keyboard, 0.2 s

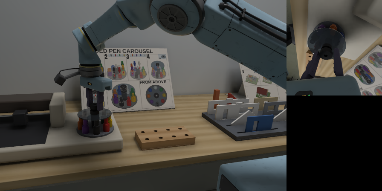R -155 230 666, 0 100 -1, -76 1 64, 38. Camera 358, 1 29 96, 100 -4 0

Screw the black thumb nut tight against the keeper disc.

> a3 s7 q23
